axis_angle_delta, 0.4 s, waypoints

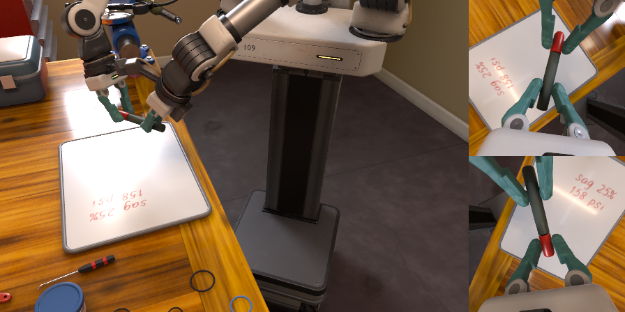R 467 -299 125, 10 33 -94, 99 -14 5, 16. L 479 -222 125, -3 -58 -82, -99 13 -5, 15. Camera 1058 158 556, -75 -26 -61, -33 95 0

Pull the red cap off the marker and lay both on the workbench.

right position: -0.3 -1.9 0.0; rotation: -0.59 -0.14 0.79 0.2; gripper: 0.0
left position: 0.1 0.1 0.0; rotation: 0.66 0.49 0.58 0.1; gripper: 0.6
